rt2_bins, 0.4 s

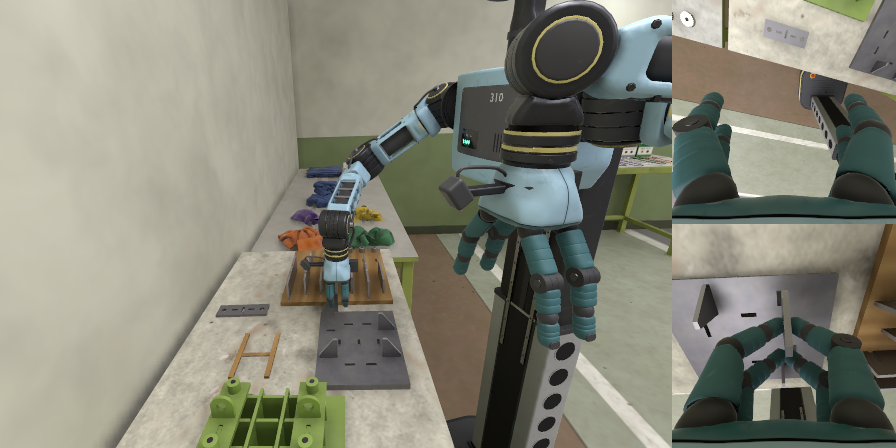R 425 -94 88, -1 -3 -100, -27 -96 3, 0, tips 19 -5 130, 19 10 130, -19 5 130, -19 -4 130. L 343 382 391, 0 0 -100, 0 -100 0, 112, tips 19 66 131, 19 -66 131, -19 -66 131, -19 66 131. Base. Camera 587 637 583, -20 -92 -35, -97 23 -3

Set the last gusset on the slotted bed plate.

0 129 129 114 128 128 129 255 128 128 128 128 128 128 128 128 128 128 128 128 128 128 128 128 128 128 0 128 128 128 128 128 128 128 128 128 128 128 128 128 128 128
